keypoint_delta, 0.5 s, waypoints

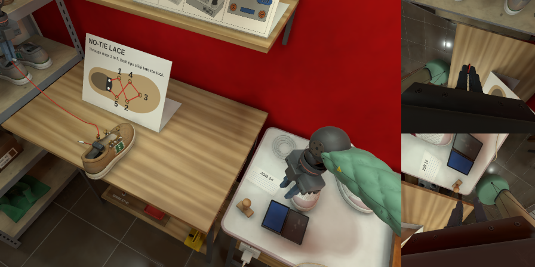R 241 732 371, -25 97 -5, 21 0 -98, 24. L -705 638 868, -10 98 -18, 44 20 88, 6. Base. Camera 928, -1 79 62, 100 1 0

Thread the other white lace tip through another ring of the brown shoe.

R500500500 L498535501498500496495496488 B500500500
